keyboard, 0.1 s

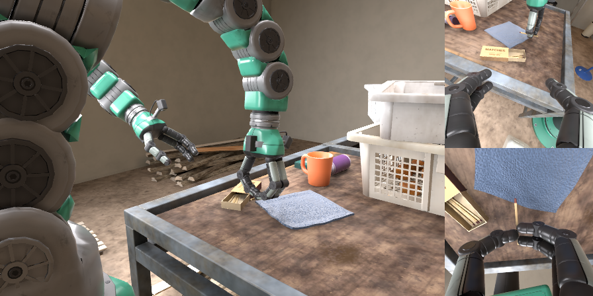R 69 288 698, -8 99 -12, 68 -4 -73, 0, tips 0 -9 130, 12 5 130, -12 5 130. L -114 236 855, 69 57 -44, -47 -11 -88, 90, tips 0 54 146, 12 -53 147, -12 -53 147. Camera 336, -1 25 97, 100 3 0

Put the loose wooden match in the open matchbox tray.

R> a10 w9 q4 j1 L> x1
